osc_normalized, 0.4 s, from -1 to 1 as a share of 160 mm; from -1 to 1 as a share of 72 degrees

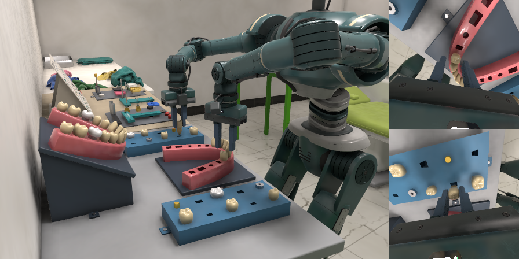R 413 -217 85, 0 0 -100, -100 -3 0, 22. L 375 66 99, 0 -1 -100, 53 -85 0, 35. Base. Camera 799 886 469, -35 -88 -33, -92 38 -2

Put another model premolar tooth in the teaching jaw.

[-0.088, 0.384, 0.256, -0.003, 0.002, 0.320, 0.70, -0.058, 0.602, 0.025, 0.002, 0.000, 0.324, 0.36, 0.000, 0.000, 0.000]
